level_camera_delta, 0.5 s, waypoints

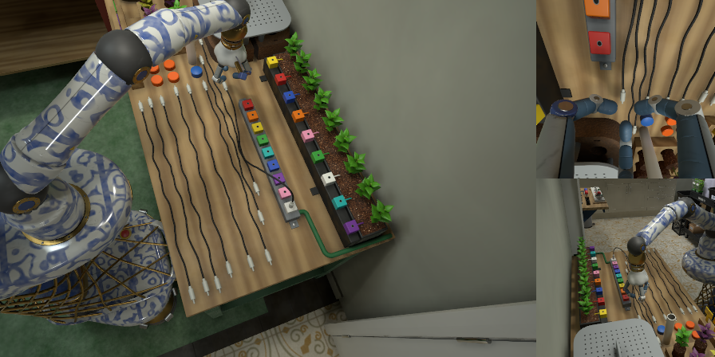R -47 829 729, -9 99 8, -99 -9 11, 26, tips 0 -21 133, 18 11 132, -18 11 132. Base. Camera 929, 9 90 42, 100 -9 0

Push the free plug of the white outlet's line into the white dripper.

R496565518493449488500i500500500m500500500 B500500500
